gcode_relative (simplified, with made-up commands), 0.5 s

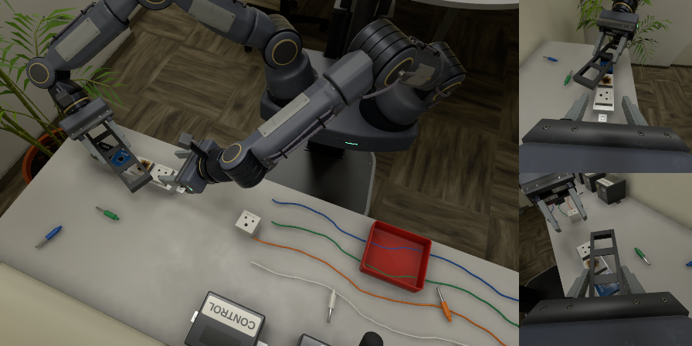R 457 -503 88, 38 69 -61, 84 -54 -8, 57. L 469 -339 112, -9 -82 -57, -99 12 0, 62. Base. Camera 800 -31 798, -47 -14 -87, -28 96 -1

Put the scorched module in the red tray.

T1 G91 G1 X0.7 Y-26.9 Z-5.2 A-2.1 B-2.1 C-20.1 S47.5
T2 G91 G1 X-10.0 Y-83.3 Z-19.2
